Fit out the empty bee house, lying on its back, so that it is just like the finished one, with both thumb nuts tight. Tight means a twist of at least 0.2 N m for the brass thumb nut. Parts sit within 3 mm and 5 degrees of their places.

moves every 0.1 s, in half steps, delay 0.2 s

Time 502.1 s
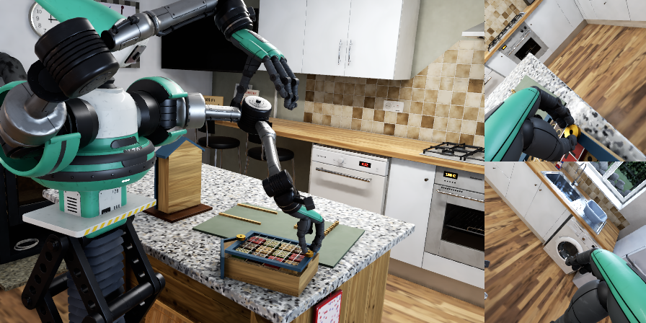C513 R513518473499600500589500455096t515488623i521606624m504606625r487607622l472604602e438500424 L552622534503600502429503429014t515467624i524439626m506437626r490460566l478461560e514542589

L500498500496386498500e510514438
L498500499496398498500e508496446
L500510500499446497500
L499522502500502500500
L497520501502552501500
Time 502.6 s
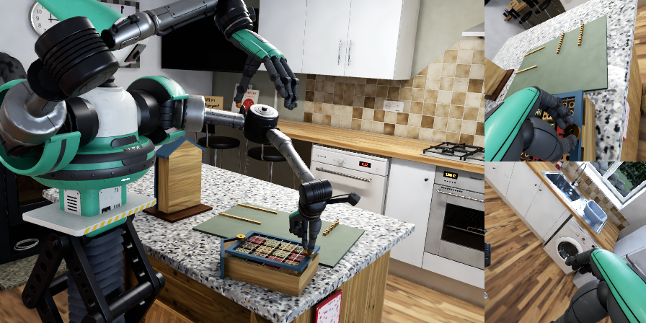C513 R513519473499600500589500455096t515488623i521606624m504606625r487607622l472604602e438500424 L552623534502600502518502402014t515468624i524439626m507438625r490460566l478461560e517545575

L498518499501586503500
L501518498503600504500m500498503
L503518499503604504500t498500500m500497504
L500518500503604504500t497500500m500495505
L499516502503604504500t495501500m501492505
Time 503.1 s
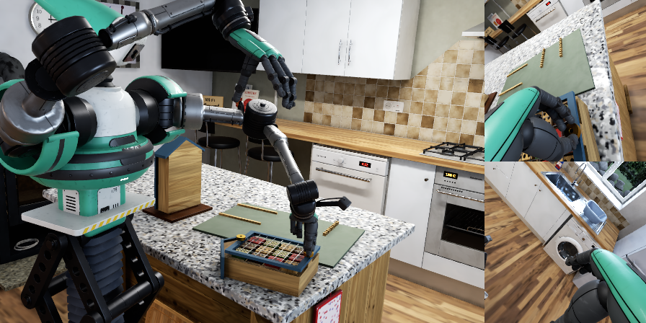C513 R513518473500600500589500455096t515488623i521606624m504606625r487607622l472604602e438501424 L552624534503600503461504408012t518467624i524438626m506443622r490460566l478461560e516541583

L498516504503606504500i499501499m501489506
L498516504503606504500t496498500m501486508
L498514504503604504500i499502499m501483508
L497514505504596502500m501480509e455508583
L499514506502564501500t498496499i500503500m502477510e466516557
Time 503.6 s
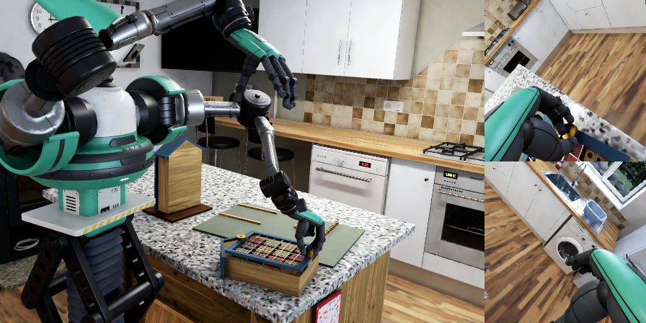C513 R513518473500600500589500455096t515488623i521606624m504606625r487607622l472604602e438501424 L552624534502600503403503476012t514470625i524437625m506449620r490460566l478461560e509536602

Lt499496499m502475511e484514523
L502514505t500496499i499504500m502473511
Li499505499m502471510
L505514504500500500500t501498499i499504499m502467510
L505502504500488500500t501505499i499498498m502459508
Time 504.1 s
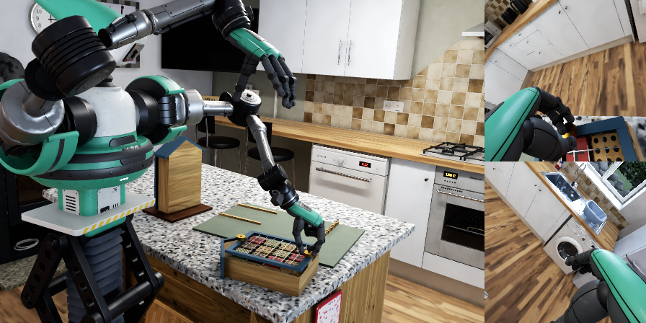C513 R512518473500600500589500455096t515488623i521606624m504606625r487607622l472604602e438500424 L551624534503600503401502512011t513468625i524436626m506448621r490460566l478461560e505538610

L505492504500470500500t501508499i499495498m501456506
L505496503498444499500t501508500i500493499m501462503
L504496497496420498500i501495501m499507498e536502435
L499496497496406498500m499524497
L497494496499410497500m499524497
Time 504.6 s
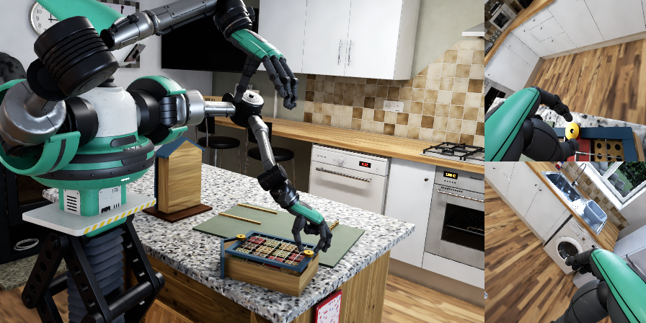C513 R514519474499600499589500455096t515488623i521606624m504606625r487607622l472604602e438501424 L552623535502600502402503481043t514475624i523432624m507403628r490460566l478461560e509538602

L496496498501444498500
hold
L499500502500496500500
hold
hold
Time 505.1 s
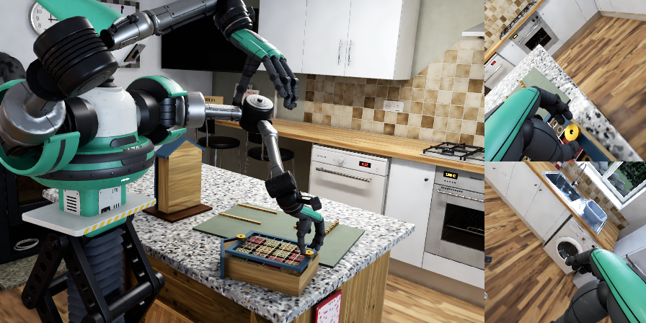C513 R513519473499600500589500455096t515488623i521606624m504606625r487607622l472604602e438500424 L552622534503600503424504435031t515476624i524430625m506430626r490460566l478461560e513540592

hold
hold
hold
L501500498
hold
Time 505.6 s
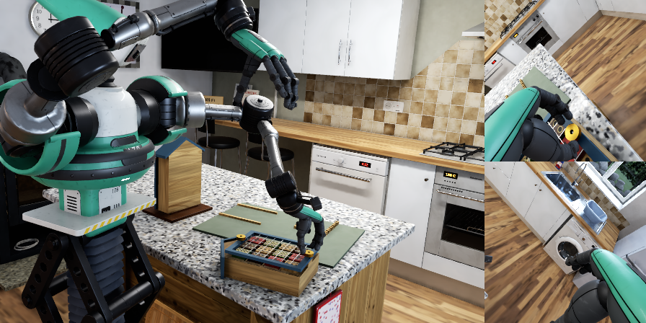C513 R513519473499600500589500455096t515488623i521606624m504606625r487607622l472604602e438500424 L552622534503600503424504435031t515476624i524430625m506430626r490460566l478461560e513540592

hold
hold
L499506502498500504500
L498512504497500505500
L500514504
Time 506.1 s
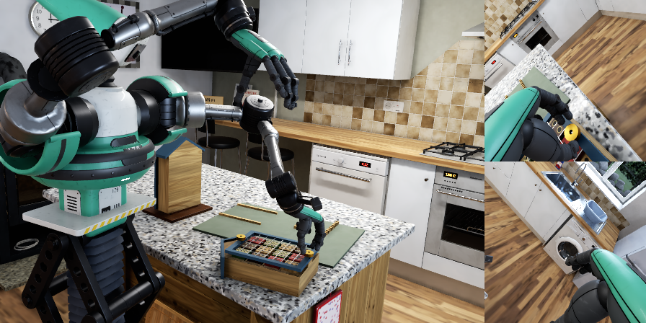C513 R513519473499600500589500455096t515488623i521606624m504606625r487607622l472604602e438500424 L552623534502600502424503435031t515476624i524430625m506430626r490460566l478461560e513540592

L501510503
L500506500
L500502500
hold
hold
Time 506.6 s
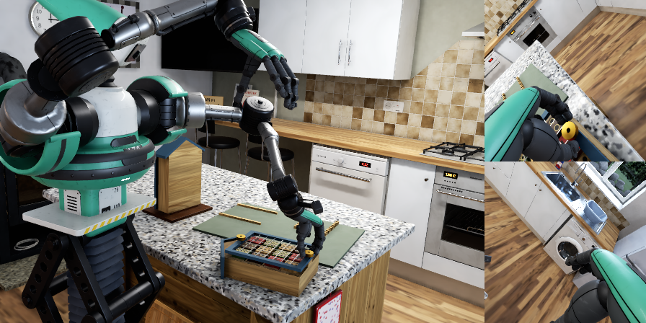C513 R513519473499600500589500455096t515488623i521606624m504606625r487607622l472604602e438501424 L552625535500600501424501435031t515476624i524430625m506430626r490460566l478461560e513541592

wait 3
L499498502
hold
hold
L500500500
Li500503500m500503500
Lt500494501i500509500m500509500
Lt500490501i500506500m500505500
Lt500491500i500506500m500506500
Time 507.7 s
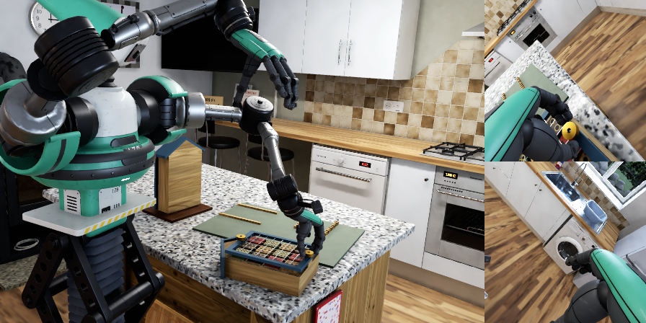C513 R513519473499600500589500455096t515488623i521606624m504606625r487607622l472604602e438501424 L552625535500600501424501435029t515476624i524432626m506432626r490460566l478461560e513541592

Lt501494498i499505499m500504499
Lt502482493i498511496m500510495r500499498l501500498
Lt504471488i497517494m499515493r500500497
Lt504468487i497517494m499515493r500500497l501500497
Lt505467486i497517493m499515493r500500497
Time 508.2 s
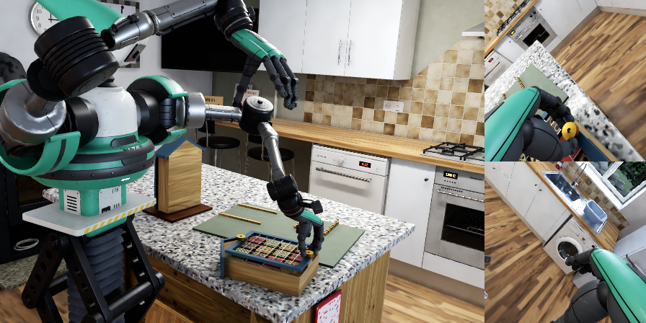C513 R513519473499600500589500455096t515488623i521606624m504606625r487607622l472604602e438501424 L552625535500600501424501435019t514471624i524437625m506438625r490460564l479461558e513541592

Li497518493r500500497l501500497
L500500500r500500497
L500504500r500500497l500500498
L500510500500504500500i495517493r500500497l500500498
L500510500500518500500t505470488i495516494m500514494l500500498
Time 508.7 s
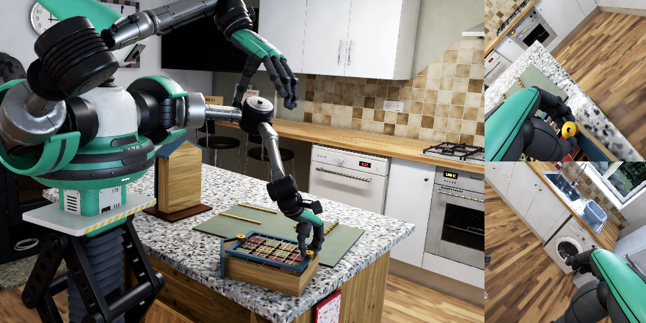C513 R513519473499600500589500455096t515488623i521606624m504606625r487607622l472604602e438500424 L552626535500600501424501435017t514470624i526438625m505438625r491460560l479461554e513541592

L500510500501534503500
L500510500501542503500t504471488r499499499l500499499
L500510500501544503500
L500510500499546502500
L498510499500546500500m500512495r500499499l500499499
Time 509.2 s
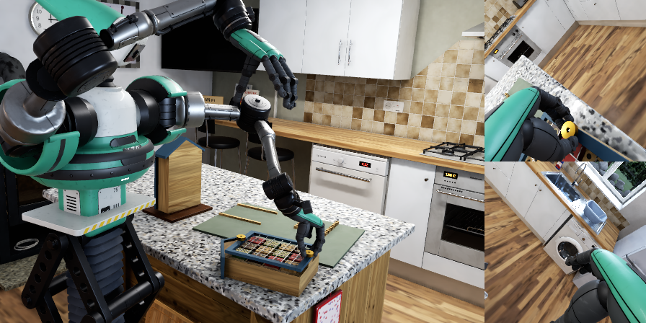C513 R513518473500600500589500455096t515488623i521606624m504606625r487607622l472604602e438501424 L552626535500600502409501458017t517470624i523437625m506439625r490460557l479460552e511540598

L498510499500546500500
L499510497501546503500t498470487i498518493r500498499l500499499
L499508497501544503500
L499508497499546502500e483496525
L497508496499546502500t494470487e483494525
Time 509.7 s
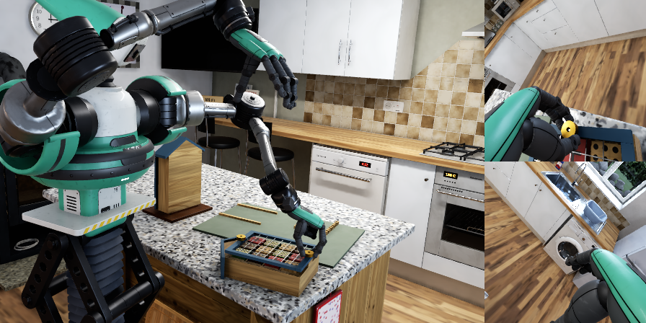C513 R513518473500600500589500455096t515488623i521606624m504606625r487607622l472604602e438501424 L552626535500600502400500496017t521470624i524436626m505440624r490458556l478458551e506539607

L497508496500544500500e485496522
L497508496500528500500
Lt491470487i497519493
L497508496499506502500
Lt490470487
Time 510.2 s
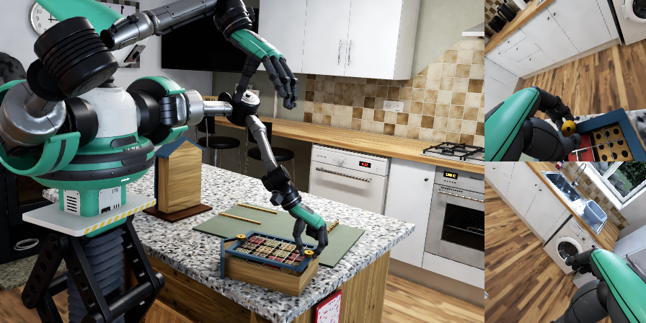C513 R513518473500600500589500455096t515488623i521606624m504606625r487607622l472604602e438501424 L552626535501600501403500523016t522469624i524436626m505441624r490458556l478458551e503538612

hold
Lt496477492i498515495m500508497
L497504496t496492498i499505499m500503499
L497500496t500501500i500499500m500499500
L497498496t500501500i499498500m501499500
L497496496502500501500t499502500i500498500m501498500
L497494496500488500500t499502500i500498500m500498500
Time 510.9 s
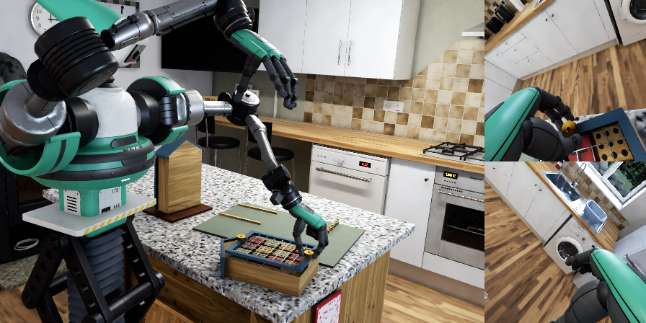C513 R513519473499600500589500455096t515488623i521606624m504606625r487607622l472604602e438501424 L552626535500600501403500524020t523471624i524434626m504439624r490458556l478458551e503538612

L497494496500476500500t498505500i500496500m500494500r500501501l500501501
L499498497500476500500t495505500m501493500r500503503
L500500500500482500500t495503500m502493500r500502506l501502505
Lt495501500m501497500l501501504
Lr500500503
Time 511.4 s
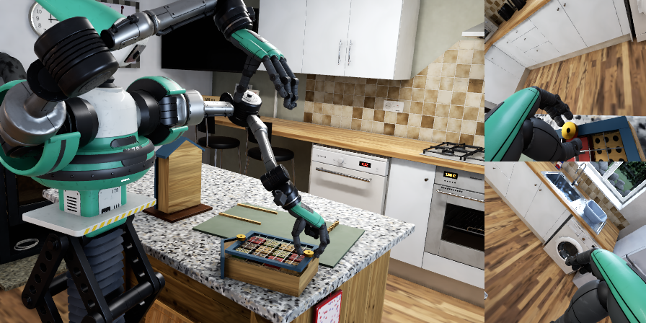C513 R513519473499600500589500455096t515488623i521606624m504606625r487607622l472604602e438501424 L552625534500600501400500509032t518477624i524430626m506430625r490460559l478460553e505538610

Lr500500502l500500502
Lr500500502
Lt499498501i499505500m500501501r500500504l500501504
L501500498t499493501i499507500m500507501r500500503
Lt500489500i500507499m500511500
Lt500494500i500507500m500506500
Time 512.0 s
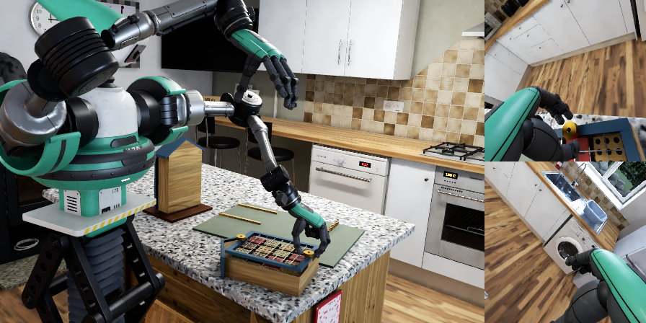C513 R513519473499600500589500455096t515488623i521606624m504606625r487607622l472604602e438501424 L552625535500600501400500508030t515476625i524432626m506430625r490460565l478461559e505538609

Lt500498499i500502499m500501499
Lt501485495i499508497m500506497r500500498l501499499
Lt503472490i498513495m500512494r500500497l501500497
Lt504464485i497518494m499516493r500500497l501500497
L501500498t505465485i497518494m499516493r500500497l501500497
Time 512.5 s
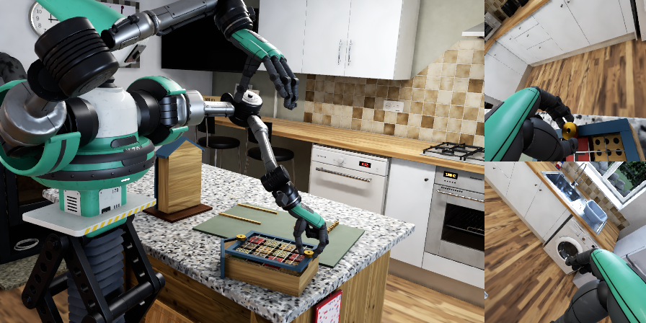C513 R513519473499600500589500455096t515488623i521606624m504606625r487607622l472604602e438501424 L552625535500600501400500508019t514471624i524437625m506437625r490460565l479461559e505538609

L501506498t505465485i497518493r500500497l501500497
L501510498500502500500r500500497
L501510498500518500500t506466485m501513494r500500497l500500498
L501510498502536501500t506467486i496516494r500499497l500500498
L501510498501544503500t506468487m500512495l500499498
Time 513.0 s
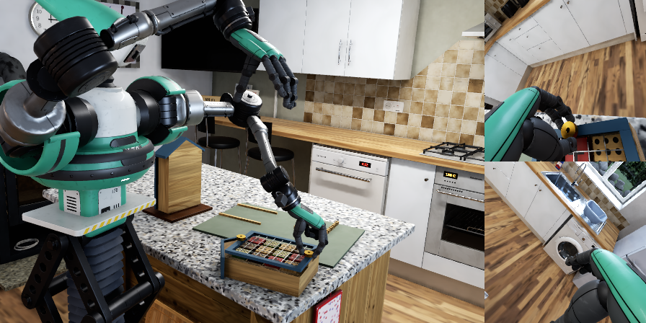C513 R513518473500600500589500455096t515488623i521606624m504606625r487607622l472604602e438501424 L552626535500600501401500513017t514470624i525438625m505439624r490460560l479461554e504539610

L499510497501546503500t504469487i496515494r500499498l500499498e482508523
L499508497499546502500i496515495m500511496
L500508500499544502500t501470488r499499499l500499499
L501508498500528500500
Lt498470488i498517494r500499499l500499499
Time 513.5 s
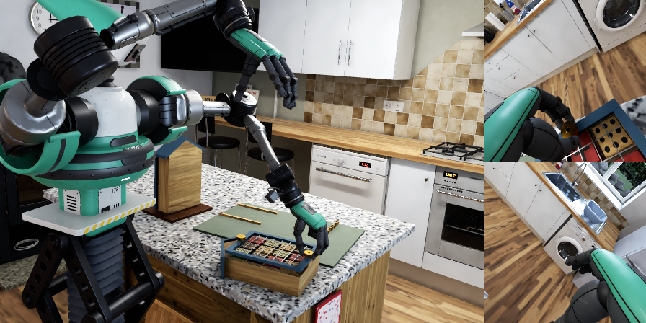C513 R513518473500600500589500455096t515488623i521606624m504606625r487607622l472604602e438500424 L552626535500600502414499550017t519470624i523437626m505439624r490459557l479460552e500539616

hold
Lt496471488i498516494m500509496r500499499l500499499
L499506497t497478492i498512496m500507497
L499500497t498492498i499504499m500502499
L499496497t500501500i500499500m500499500r500501501l500501501
L499492497t500501500i500499500m500499500
L499486497500502500500t500501500i500498500m500498500
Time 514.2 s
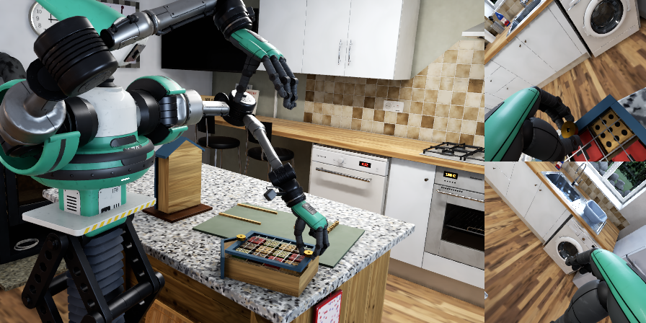C513 R513519473499600500589500455096t515488623i521606624m504606625r487607622l472604602e438501424 L552626535500600502416499554019t520471624i524436626m505439625r490458556l478458551e500539616

L498468499t500501500i500498500m500498500
L497450501t499504500i500495500m500495500r500500501l501500501
L496434500t497509500i500490500m501489500r500501504
L496422500t496512500i500487500m501486500l501501505
L492412498r500501506
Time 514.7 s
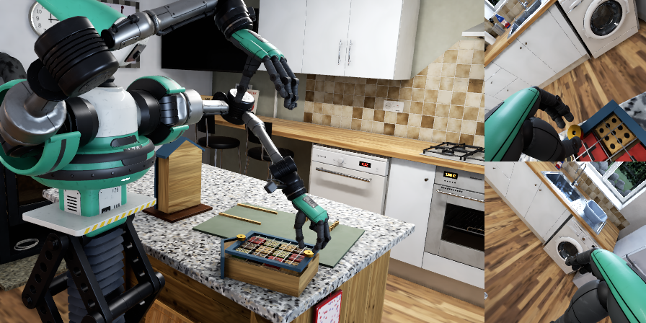C513 R513519473499600500589500455096t515488623i521606624m504606625r487607622l472604602e438500424 L552618534500600502416499555028t520475625i524432626m505433625r490459558l478459552e497537619

L483412498t498505500l500501503
L464424496t498502500i499499500r500499503l500500502
L447442494r500500502l500500502
L440470495r500500502
L444492495
